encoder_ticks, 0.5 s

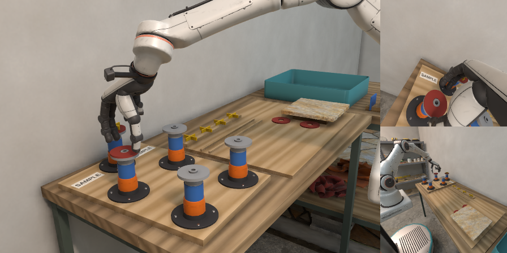R joints -32 44 67 -52 58 54, 767 336 993, 0 1 -100, 95 -31 0, 87, tips 21 12 176, 34 121 178, 9 121 178, -14 57 89, -31 56 83. Torso joints 541. Base. Camera 151 1050 1355, 47 -81 -34, -87 -49 -4
1688,2544,2806,1459,2707,2657,87,21,12,176,34,121,178,9,121,178,-14,57,89,-31,56,83,541,0,0,2048

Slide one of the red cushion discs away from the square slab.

1783,2483,2851,1548,2937,2721,87,22,12,177,34,121,178,9,121,178,-14,57,94,-30,56,85,541,0,0,2048
